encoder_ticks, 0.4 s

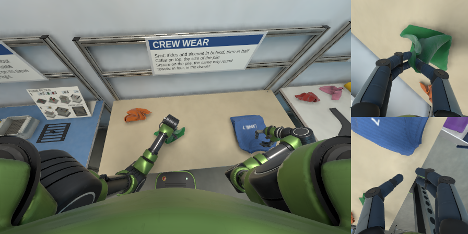R joints 61 8 104 43 -109 103, 347 -553 1087, 0 0 -100, -85 -53 0, 26, tips 0 -22 146, 12 21 147, -12 21 146. L joints -31 0 100 -14 -109 -21, 461 19 999, 41 -25 -88, -51 73 -45, 0, tips 0 10 144, 12 -3 146, -12 -2 145. Torso joints 839. Base. Head 0 60. Camera 99 -2 1828, 50 0 -87, 0 -100 0
2742,2140,3236,2536,811,3217,26,0,-22,146,12,21,147,-12,21,146,1693,2044,3187,1889,813,1807,0,0,10,144,12,-3,146,-12,-2,145,839,0,0,2048,2049,2733

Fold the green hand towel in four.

2742,2140,3236,2536,811,3217,25,0,-22,146,12,21,146,-12,21,146,1679,2006,3200,1772,879,1603,0,0,-21,123,12,21,131,-12,22,131,839,0,0,2048,2049,2733
